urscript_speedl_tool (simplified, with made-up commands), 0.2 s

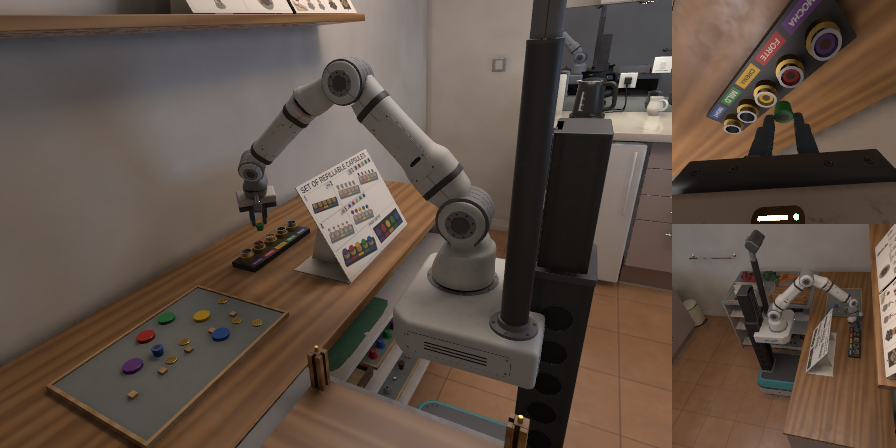R -282 508 1220, -12 91 40, -96 0 -30, 24. Base. Camera 625, -3 40 91, 100 8 0

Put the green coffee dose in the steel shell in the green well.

speedl(in_tool([-0.132, -0.164, 0.075, 0.20, 0.01, 0.48]), a=5)
rq_move(212)
set_base([0.000, 0.000, 0.00])
